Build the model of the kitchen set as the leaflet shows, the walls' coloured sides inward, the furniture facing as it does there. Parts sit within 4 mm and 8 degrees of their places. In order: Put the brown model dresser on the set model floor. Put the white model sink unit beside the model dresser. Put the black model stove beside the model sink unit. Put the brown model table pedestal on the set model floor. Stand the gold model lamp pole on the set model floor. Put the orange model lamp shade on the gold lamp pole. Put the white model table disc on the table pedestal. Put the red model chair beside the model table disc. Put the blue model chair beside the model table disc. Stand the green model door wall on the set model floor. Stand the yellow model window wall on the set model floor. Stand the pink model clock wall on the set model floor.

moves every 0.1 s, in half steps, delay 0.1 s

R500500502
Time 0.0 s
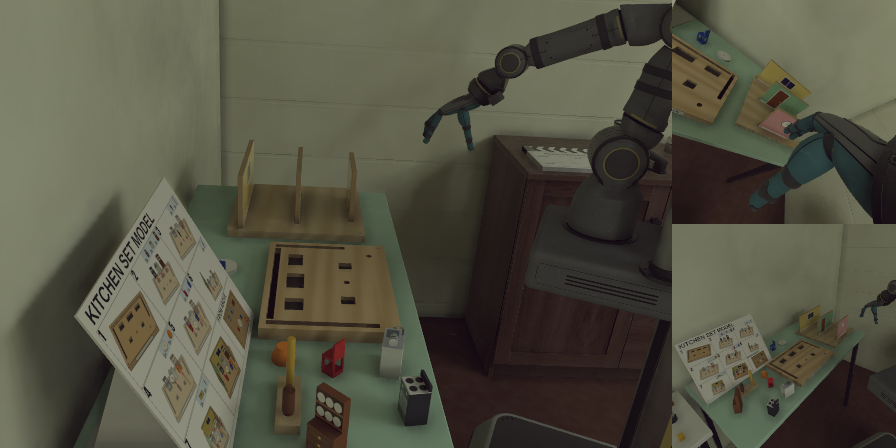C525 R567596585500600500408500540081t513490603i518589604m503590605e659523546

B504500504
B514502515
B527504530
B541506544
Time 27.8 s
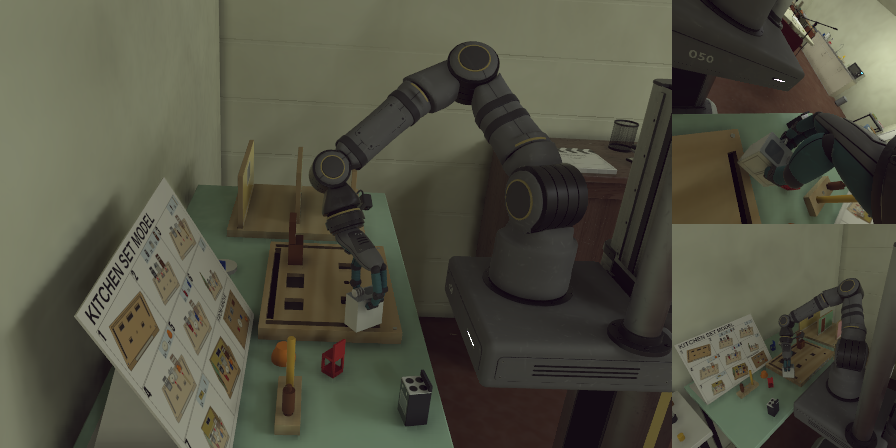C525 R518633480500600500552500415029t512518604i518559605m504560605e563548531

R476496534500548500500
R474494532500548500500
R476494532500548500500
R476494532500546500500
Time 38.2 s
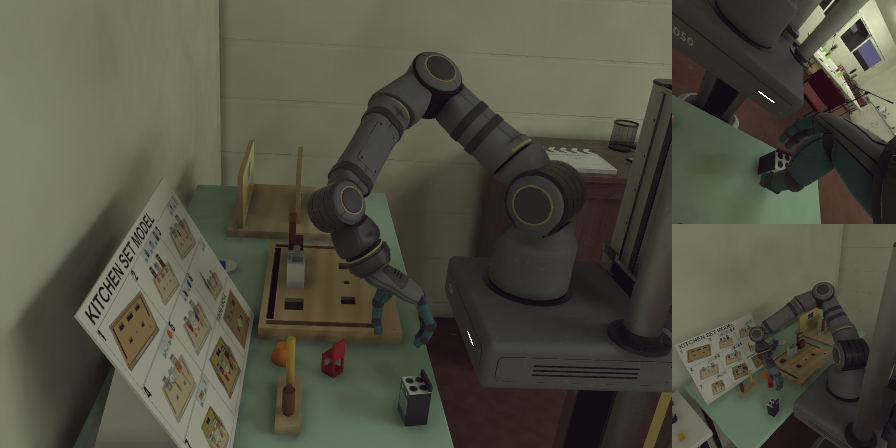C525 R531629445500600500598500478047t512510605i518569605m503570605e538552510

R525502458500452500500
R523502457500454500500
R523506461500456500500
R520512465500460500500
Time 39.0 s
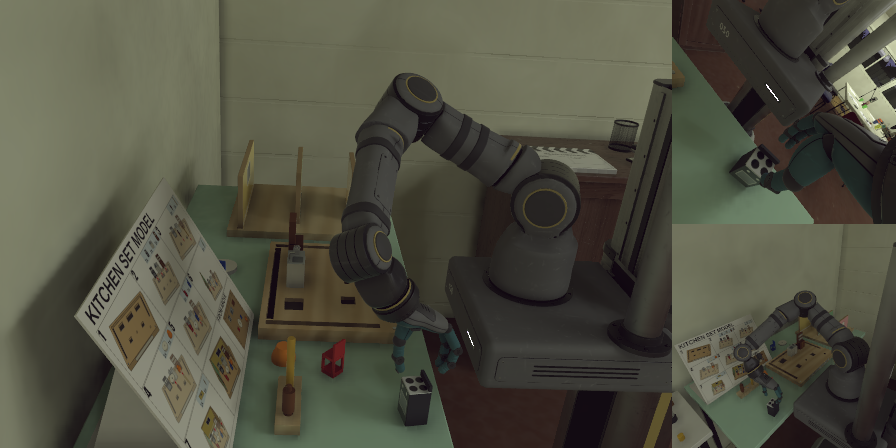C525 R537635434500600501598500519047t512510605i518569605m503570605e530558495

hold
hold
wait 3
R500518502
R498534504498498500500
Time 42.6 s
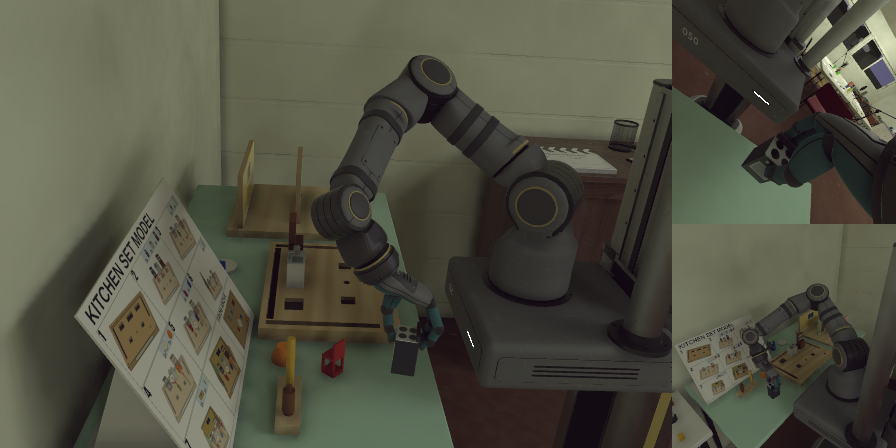C525 R530627442500600500598500479029t513519604i517561605m503561605e539551510

R476496534500548500500
R476496534500546500500
R476496532500546500500
R476496532500546500500
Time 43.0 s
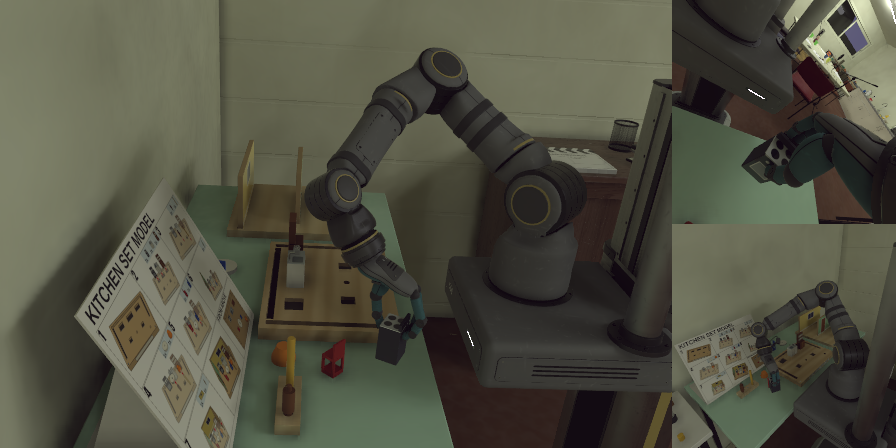C525 R526626448500600500588500452029t513519604i517561605m503561605e545549517

R476494532500546500500
R476494532500546500500
R476496532500548500500
R476496532500548500500
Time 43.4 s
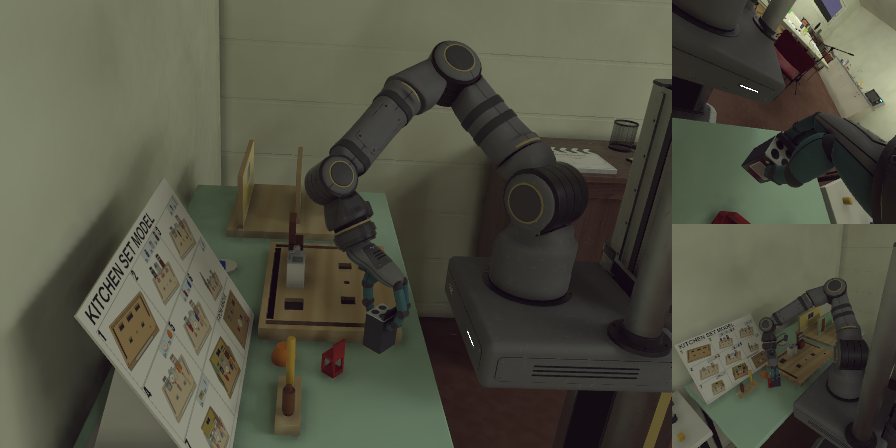C525 R522625453500600500570500429029t513519604i517561605m503561605e552546522

R476496532500546500500
R476496532500546500500
R476496532500546500500
R476496532500548500500
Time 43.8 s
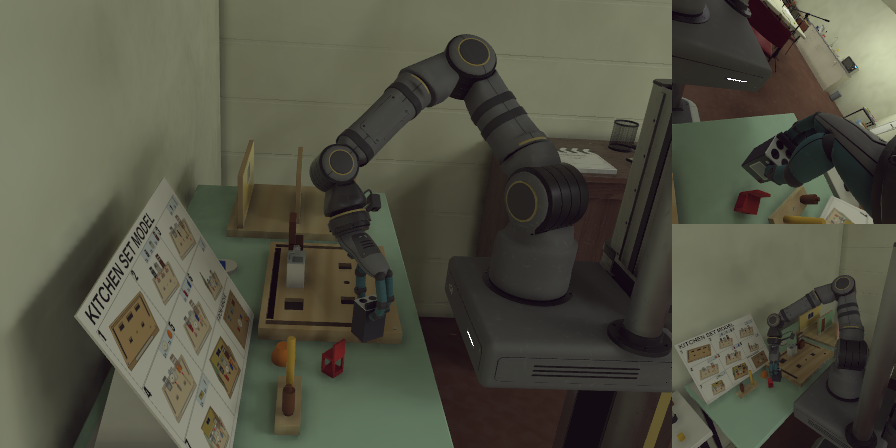C525 R518625459500600500550500413029t513519604i517561605m503561605e557544524

R476494534500548500500
R476496532500546500500
R476496532500546500500
R476496532500546500500
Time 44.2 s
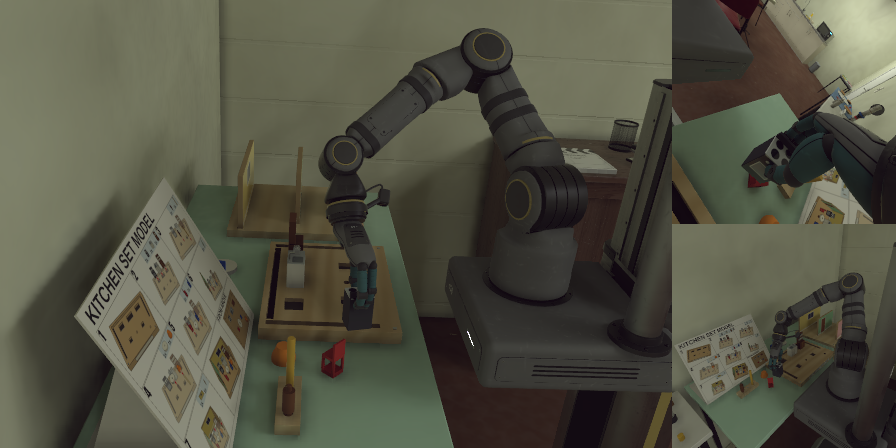C525 R514624465500600500519500402029t513519604i517561605m503561605e566541526

R476496532500548500500
R476496532500546500500
R476496532500546502500
R476496532500546502500
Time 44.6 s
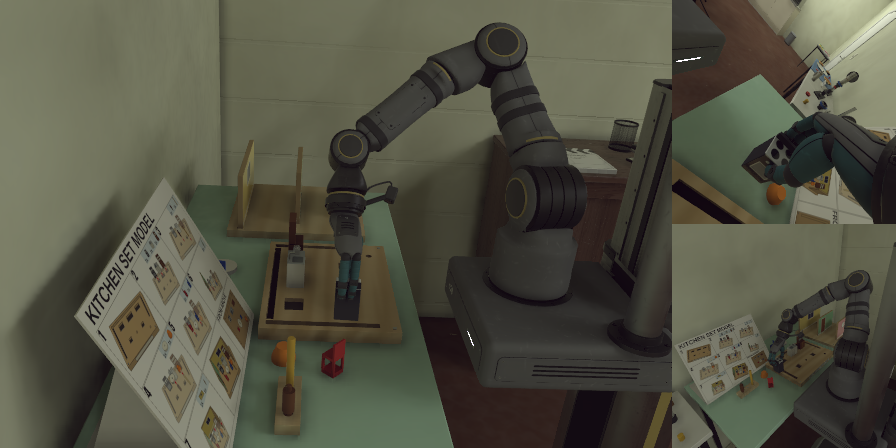C525 R509624471500600500490500400029t513519604i517561605m503561605e572538526

R476496532498548502500
R476494532498548500500
R476496532500546500500
R476496532500546500500
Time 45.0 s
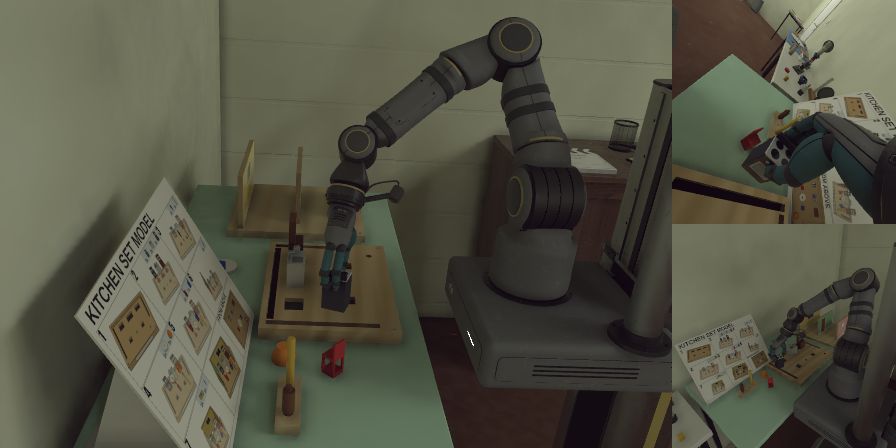C525 R505623477499600499462499407029t513519604i517561605m503561605e577535524

R476496532500546502500
R476496532500548502500
R476496532500548502500
R476496532500546502500
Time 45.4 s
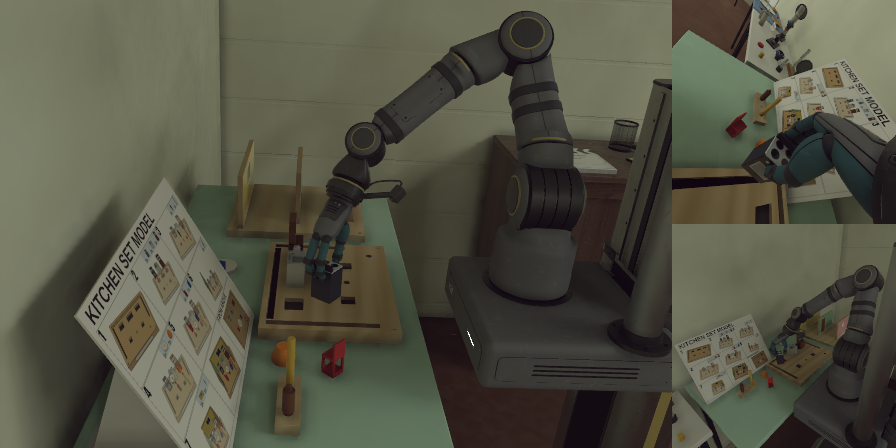C525 R501622482498600500437498422029t513519604i517561605m503561605e580532520

R476496532498546500500
R476496532498546500500
R476496532500548502500
R476496532500546502500
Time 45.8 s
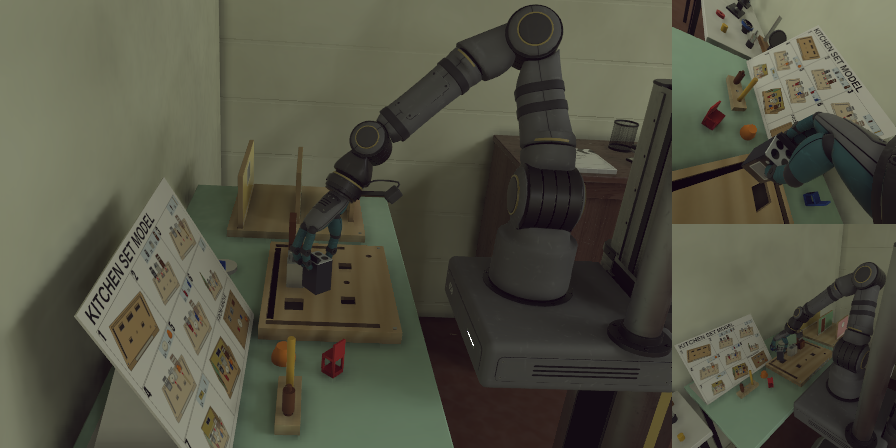C525 R497622488498600499418498443029t513519604i517561605m503561605e580529515

R476496532500548502500
R476496532500546500500
R476496530500546500500
R476500530500546500500
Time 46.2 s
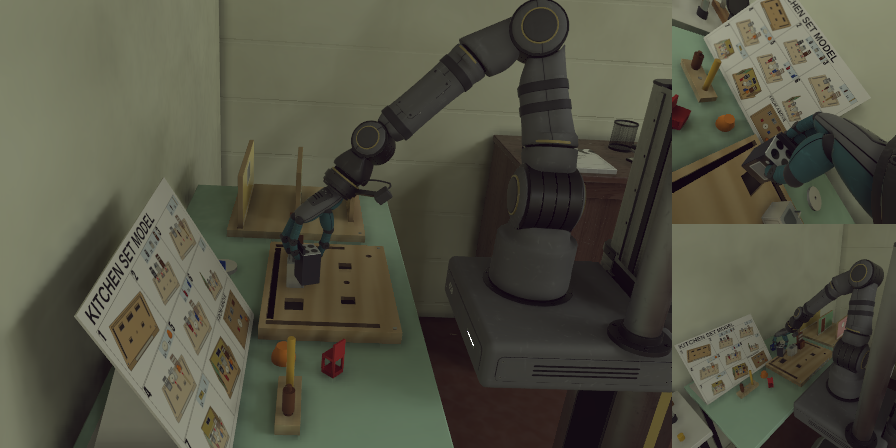C525 R493621494497600500405497469029t513519604i517561605m503561605e579526507

R478508529500546502500
R480528525500536502500
R485548517500526502500
R491560511
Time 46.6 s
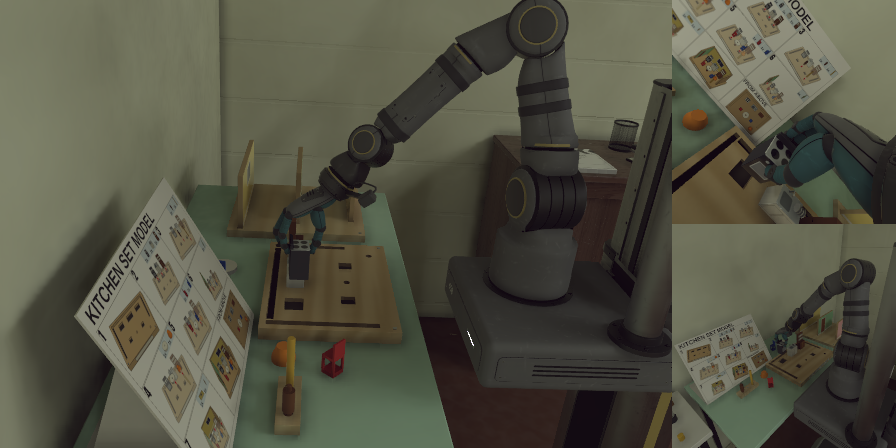C525 R489624499496600500400496494029t513519604i517561605m503561605e573525502

R498558506
R500538502
hold
hold
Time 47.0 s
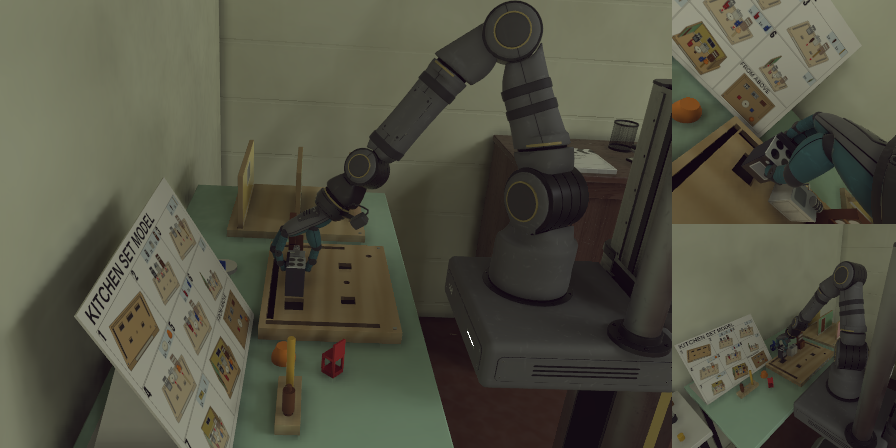C525 R489633500496600500400496498029t513519604i517561605m503561605e568528506

R500500500
hold
Rt500515496i500490498m501496499
hold
hold
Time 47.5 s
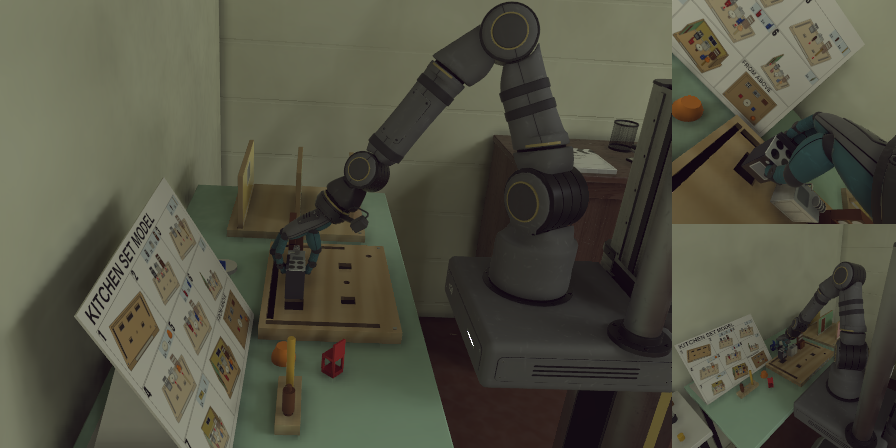C525 R489633500496600501400496498029t512519604i517561605m503562605e568528506

hold
R500512500500500498500
R500524500
R498530500
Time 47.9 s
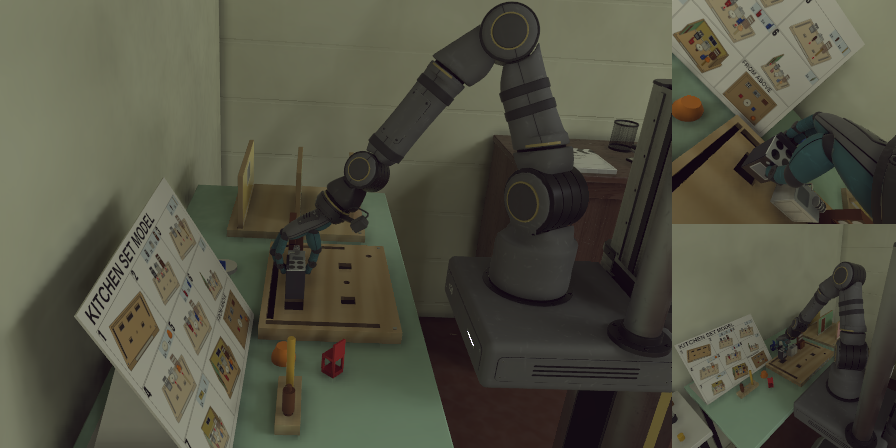C525 R489634500497600501400497498029t512520604i518561605m504562605e566529506

R498526502502500498500
R500520500
R500514500
R500512500
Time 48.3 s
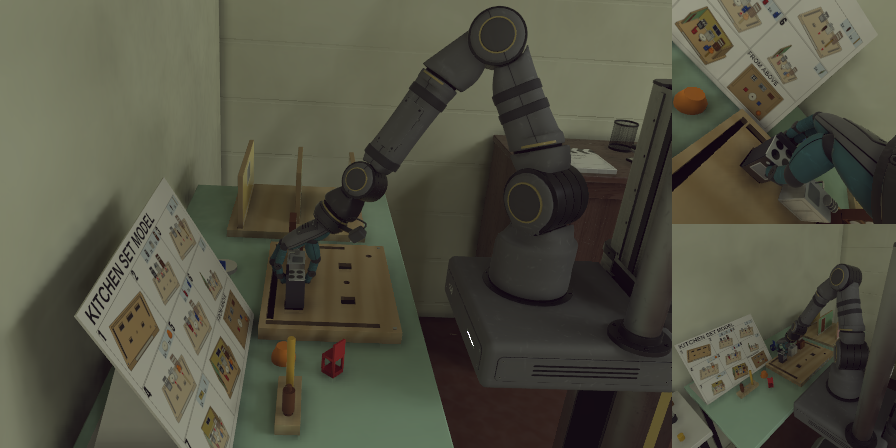C525 R489638499498600501400498498029t511520604i518561605m504562605e564530507

R500514500t503514496m500494498
R500514500
hold
hold
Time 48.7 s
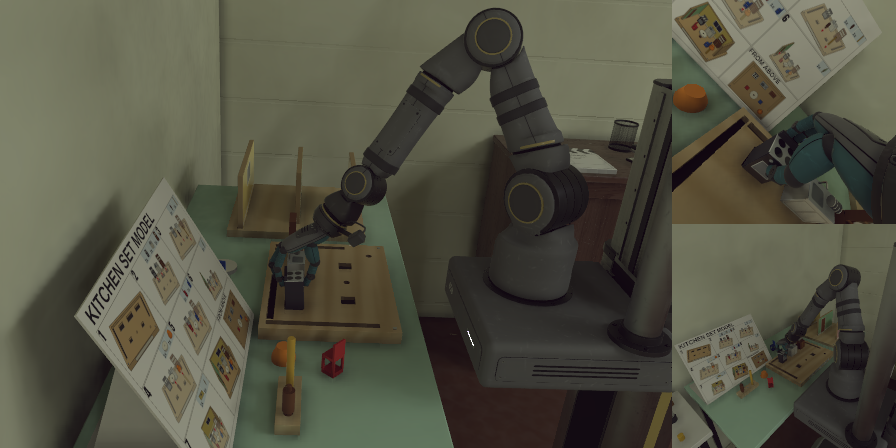C525 R488640500497600502400497498029t512520604i518561605m504563605e562531508

hold
R502496500
R502488500
R502484500500500502500
R502482500500502504500
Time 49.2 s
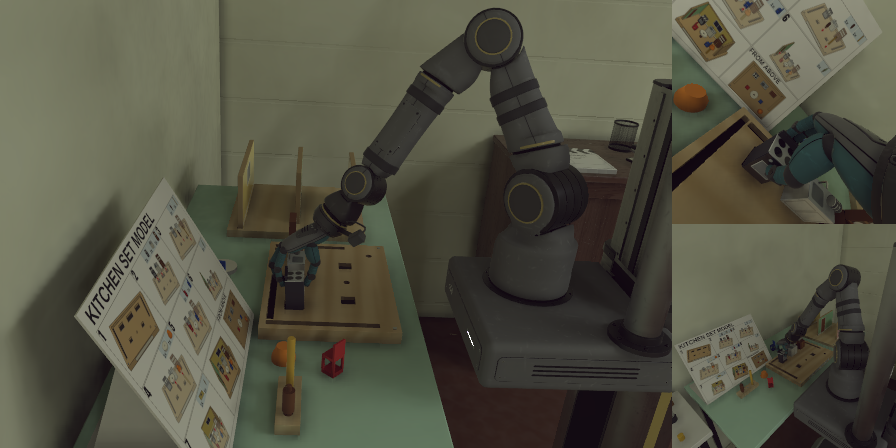C525 R489639500498600502400498498029t513520604i518561605m504562605e563531508

R502486500500504506500
R502490500501504508500
R500494500501504508500
R500496500501504508500
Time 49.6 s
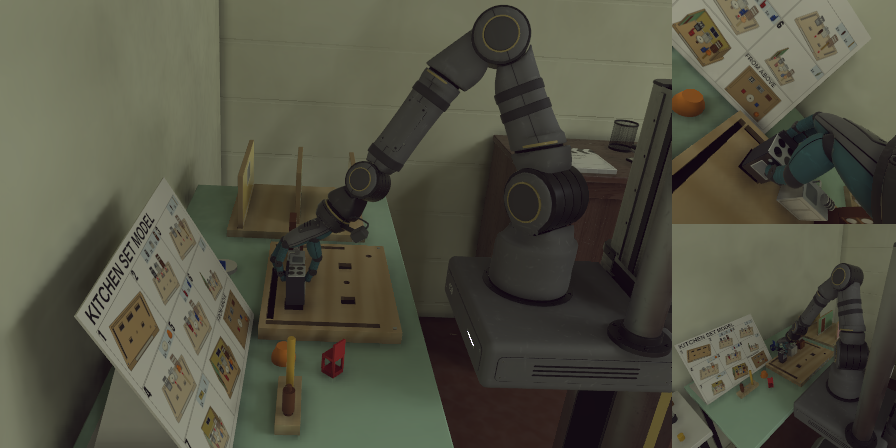C525 R489637500494600502400494499029t513520604i518561605m504562605e565530507

hold
hold
hold
hold
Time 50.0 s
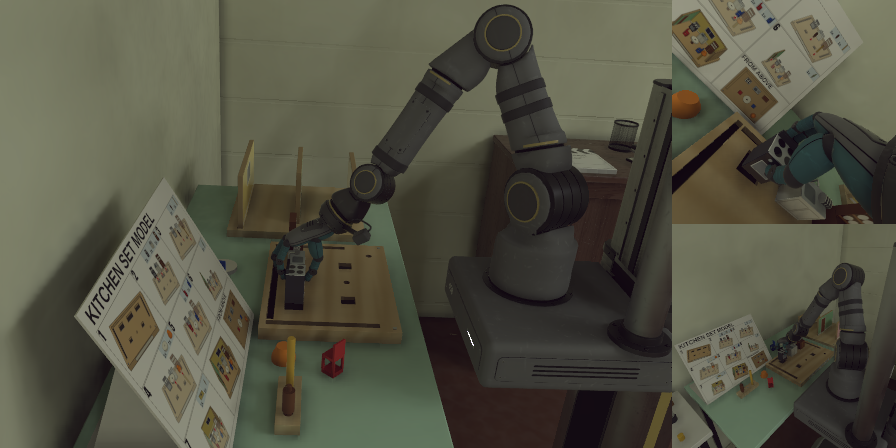C525 R489636499491600503400491501029t513520604i518561605m504562605e566530508

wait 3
R498510502500496500500
R498520502500494498500
R498524502
R500520500
R500516500
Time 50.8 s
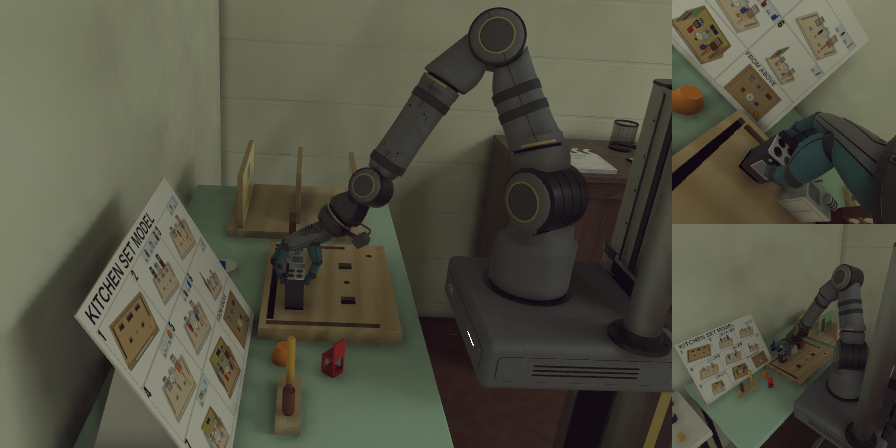C525 R489639500492600502400492499029t513520604i518561605m504562605e564532511

R500514500
hold
hold
hold
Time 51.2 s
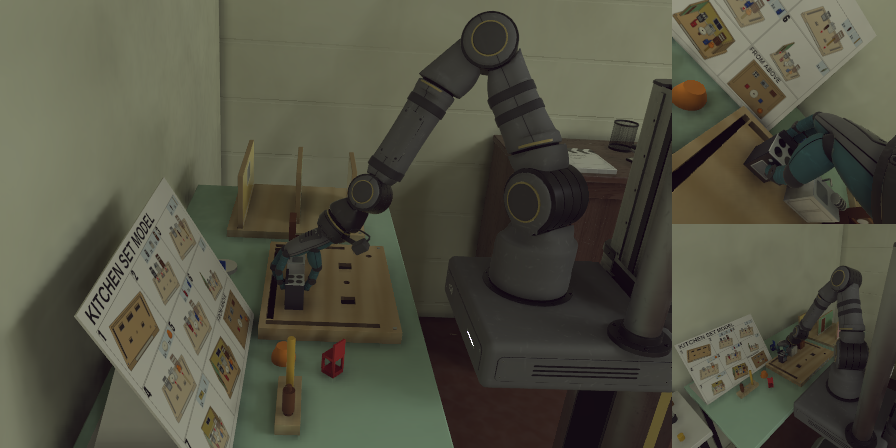C525 R489641500491600502400492498029t513520604i518561605m504562605e563533512

Rt501507499i500495499m500497500
Rt500499500i500499500m500499500
R500502500i500501500m500501500
Rt500499500i500502500m500502500
Rt500498500i500502500m500503500
Rt500497500i500503500m500503500
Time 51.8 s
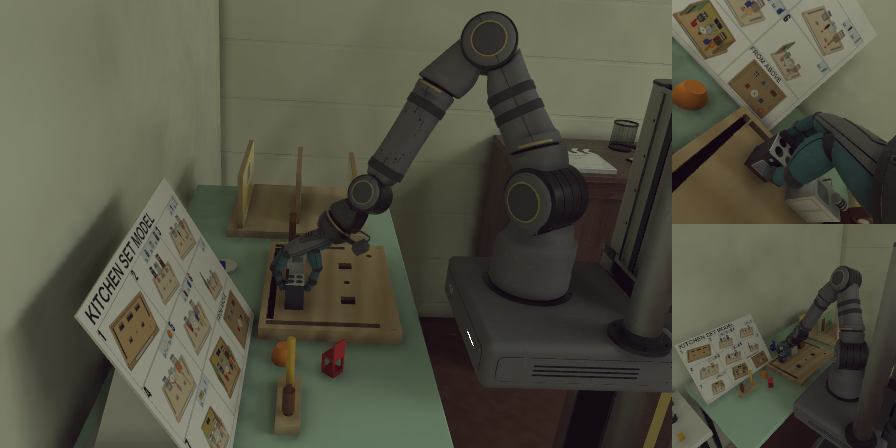C525 R489642500492600502400492498034t513518604i518564605m504564605e562533512

Rt500494500i500504500m500504500
Ri500503500m500502500
hold
hold
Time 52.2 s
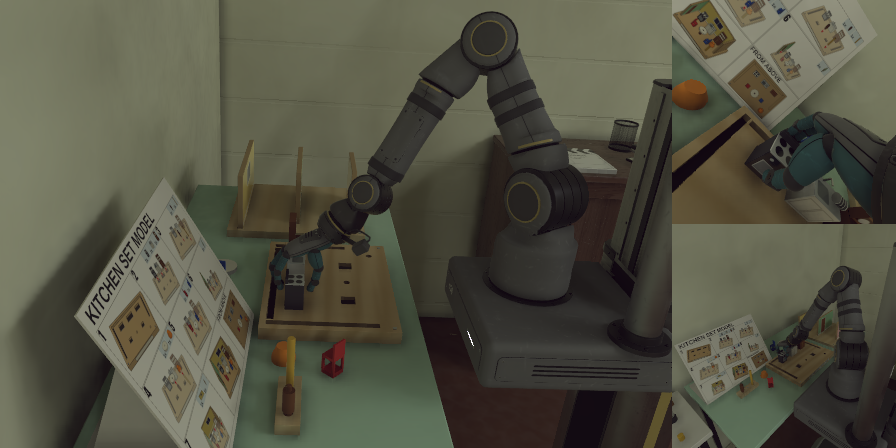C525 R489642500492600502400492499043t512512604i518567605m504567605e562533512

Rt500499500
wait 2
R500474500
R498446500t500503500i500497500m500498500
R498412496t500505500i500495500m500495500
R499398488
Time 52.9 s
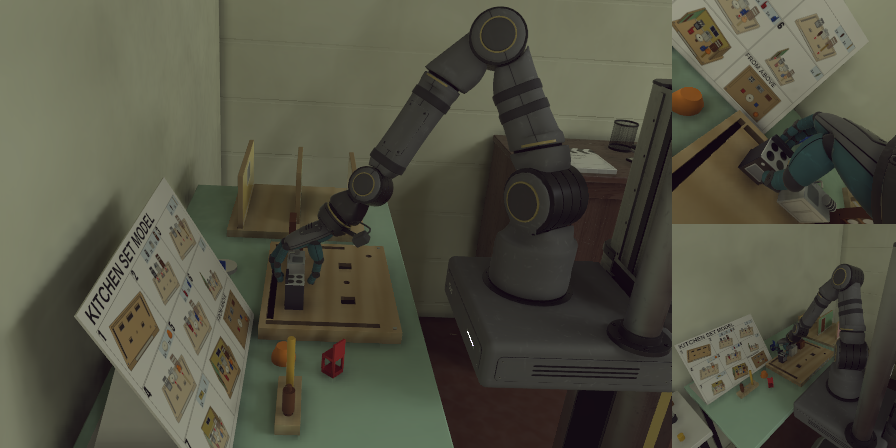C525 R489634499491600502400491499039t512514604i518565605m504566605e568528507

R501408480500498500500t500501500i500499500m499500500
R502430476t501506500i500496500m500499500
R502448474500496500500t500499500i500499500
R500452472500496500500t501506500i500496500m500497500
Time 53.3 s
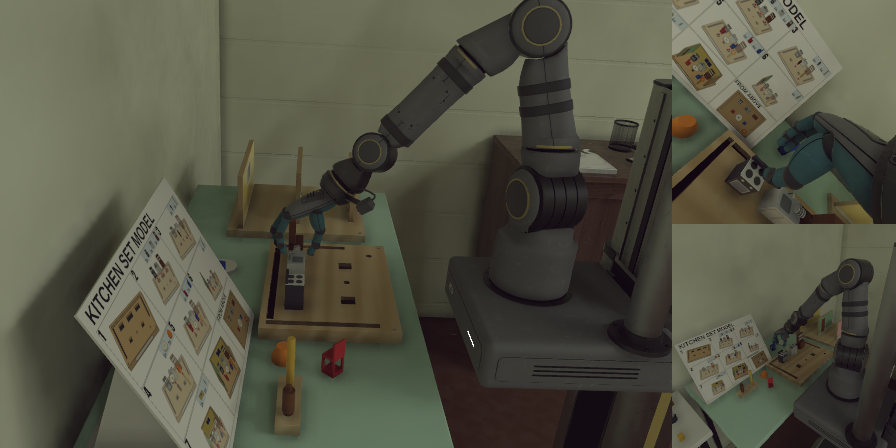C525 R489620495491600503400491497032t513518604i518561605m503563605e577523496

R500458462500486498500t500499500i500501500m500499500
R499466450500472496500i500501500m500499500
R500476434500460496500
R501488424500456496500
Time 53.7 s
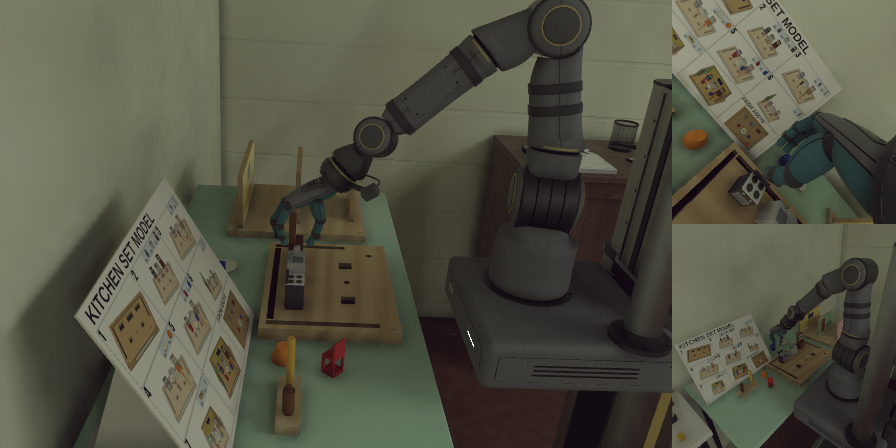C525 R489613487493600502402493484032t513517604i518562605m503562605e581522494

R502502412500454496500
R502516404500454496500
R501524400500454496500
R501528398500456496500
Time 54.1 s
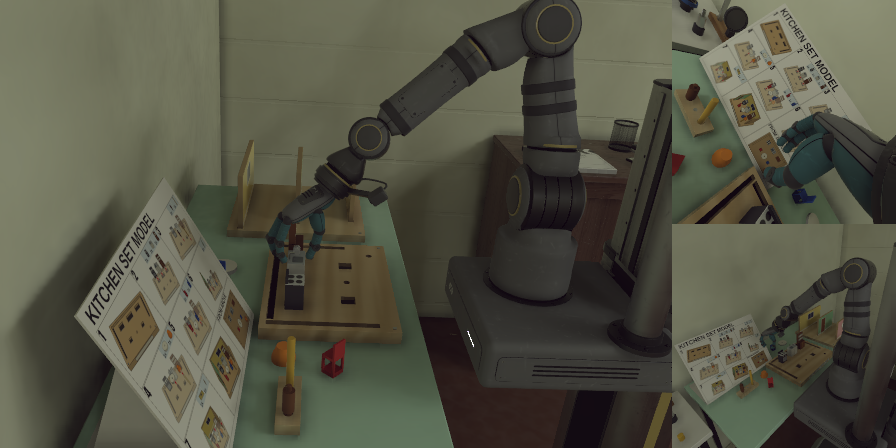C525 R489615471495600501410496457032t513517604i518562605m503562605e576524499

R501530396500456496500
R501530394500456496500
R503530394500454496500
R503530394500454496500
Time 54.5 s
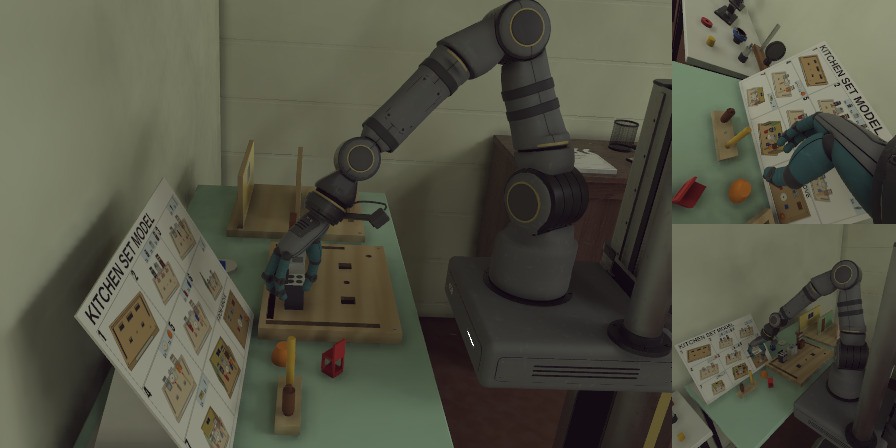C525 R490620452497600500425498434032t513517604i518562605m503562605e565527500

R503530394500456496500
R503530396500456496500
R502538408500460498500
R501548428498468498500
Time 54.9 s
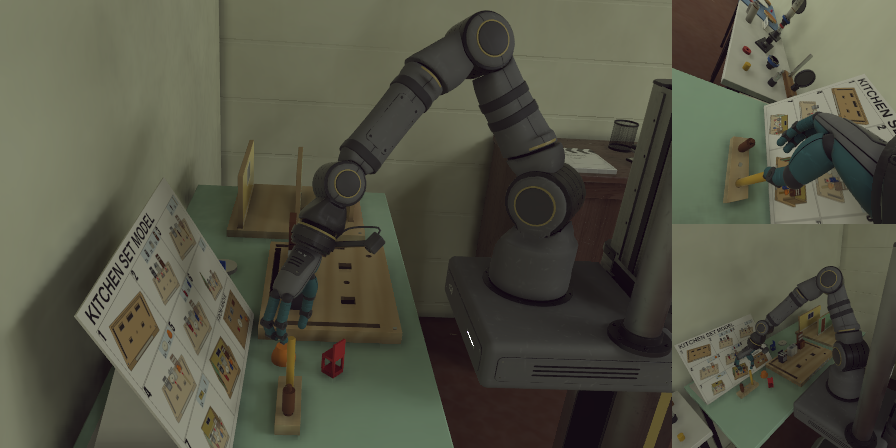C525 R490626434499600501445500417032t513517604i518562605m503562605e551534498

R501554454498480498500
R501552478
R501538492
hold
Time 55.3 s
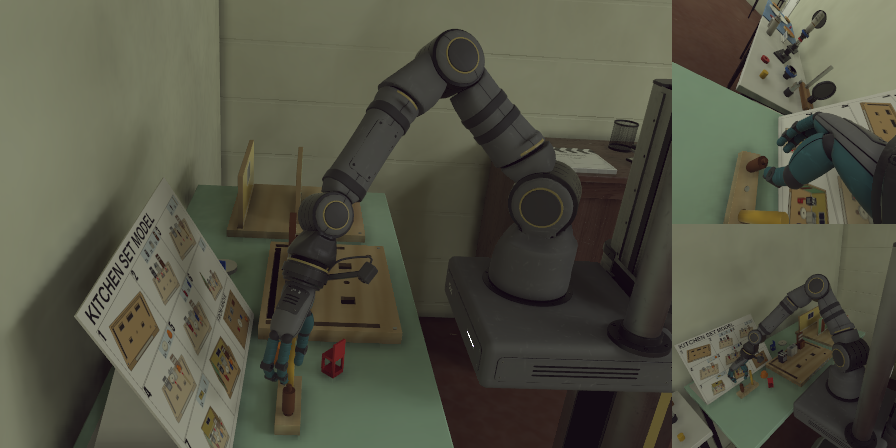C525 R490635428501600500453500412032t513517604i518562605m503562605e543540496

hold
hold
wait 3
R500516502
R500534502
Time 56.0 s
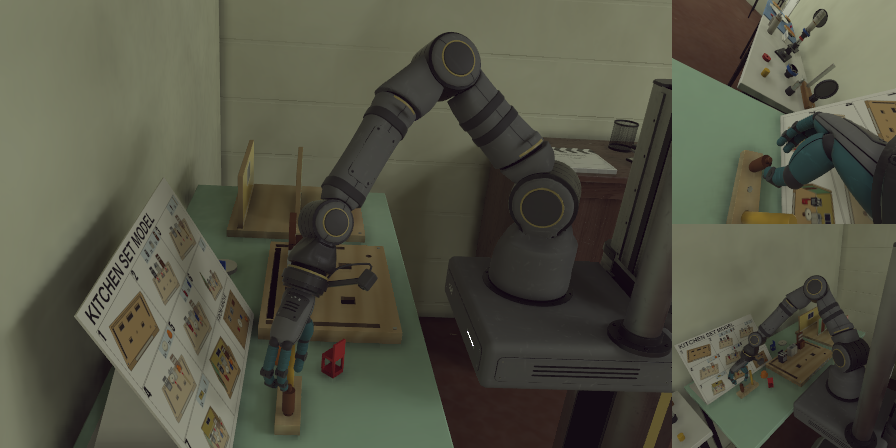C525 R490636428500600500452500412032t513517604i518562605m503562605e543541496

R500544500
R500540500
R500526500
hold
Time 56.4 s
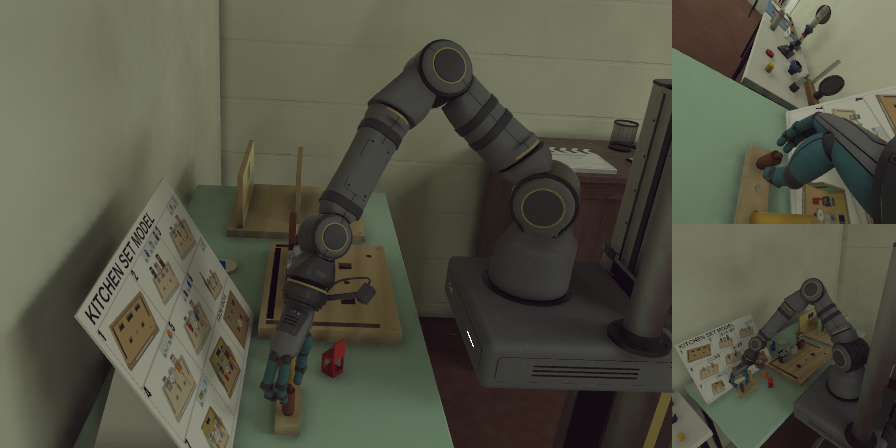C525 R490643428500600500452500412032t513517604i518562605m503562605e539544496

hold
Rt500502500i500497500m500498500
Rt500507500i500492500m500492500
Rt500511500i500488500m500488500
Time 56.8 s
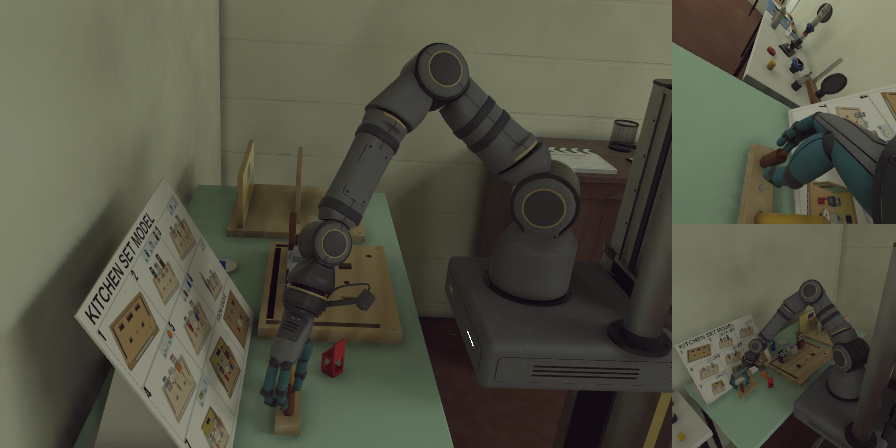C525 R490644428500600500452500412028t513519604i518559605m503559605e539545496

Rt500510500
Rt500502500i500498500m500499500
Rt501505498i500496498m500500499
Rt501508498i500495498m500500499
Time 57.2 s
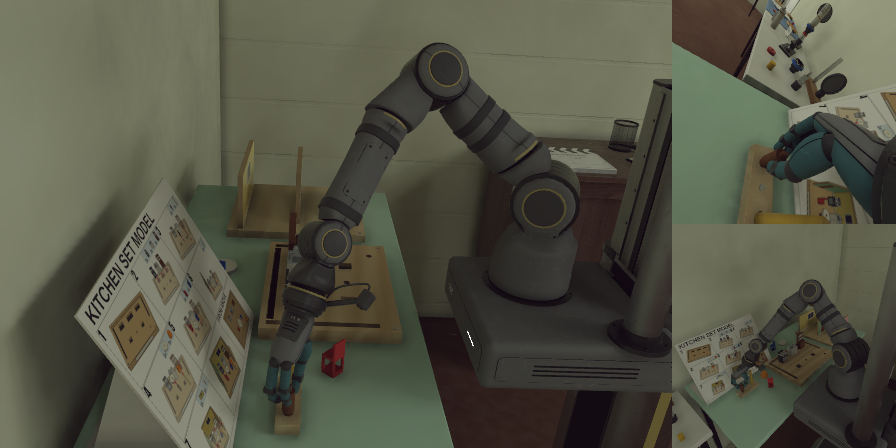C525 R490644428500600500452500412014t513525604i518552605m503552605e539545496

Rt501506498i500496498
Rt500503499i499497499
hold
hold
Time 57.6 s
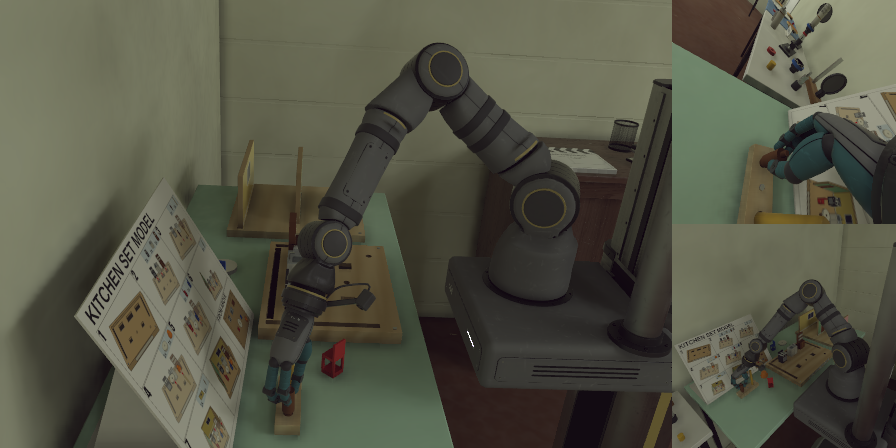C525 R490644428500600500452500412013t513526604i518552605m503552605e539545496

R500478502t501504499i500496499m500499500
R500454502
R500424506
R501406512e554452508
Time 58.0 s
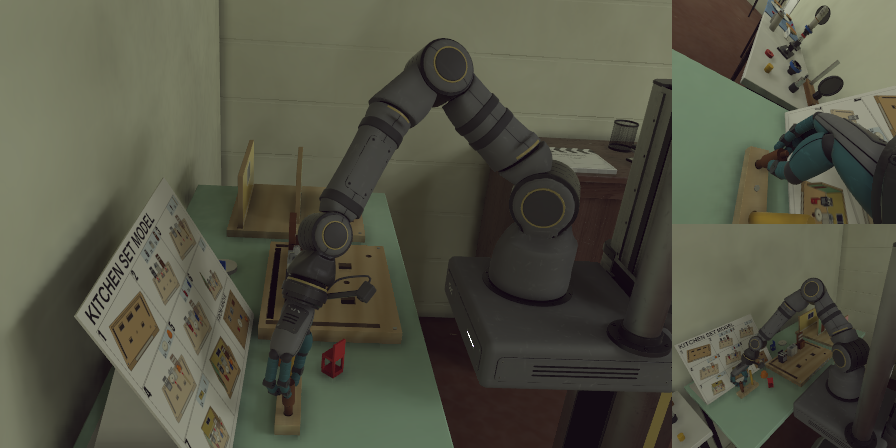C525 R490637428500600500452500412013t513526604i518552605m503551605e542541496

R506394528e567448518
R513392547t500505499
R519408575500500500500t500506499i500495499
R522430598t501507498m500498499
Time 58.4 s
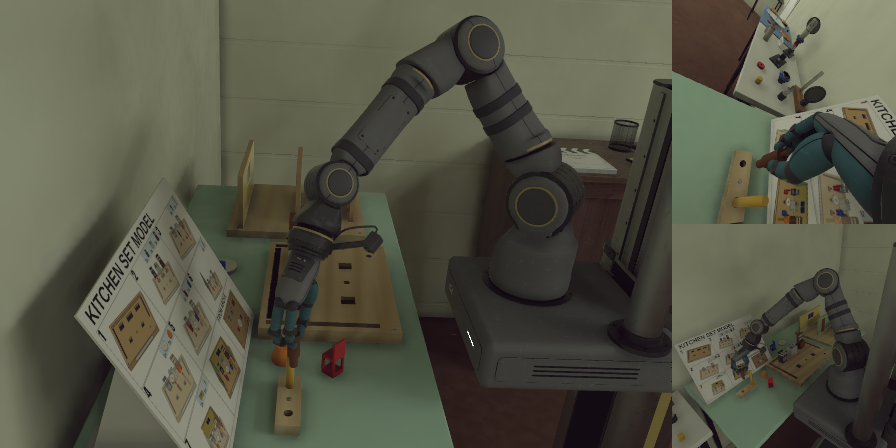C525 R492621433500600500452500412013t513526604i518552605m503551605e551534499

R526462616i499494498
R528486624498500500500t501508498i499494498m500497499
R530506628
R530516630
